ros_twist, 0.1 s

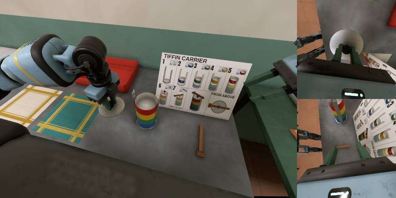R 499 -248 293, 0 64 -77, 100 0 0, 60. L 392 230 204, 0 1 -100, 98 -18 0, 24. Base. Head 14 50. Camera 160 19 564, 62 16 -77, 24 -97 0

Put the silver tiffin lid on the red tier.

right_twist: {linear: {x: 0.000, y: 0.000, z: 0.000}, angular: {x: 0.00, y: 0.00, z: 0.00}}
right_gripper: {position: 0.060}
left_twist: {linear: {x: -0.020, y: -0.194, z: 0.005}, angular: {x: 0.00, y: 0.00, z: 0.00}}
left_gripper: {position: 0.000}
cmd_vel: {linear: {x: 0.000, y: 0.000}, angular: {z: 0.00}}
head: {pan: 0.00, tilt: 0.00}
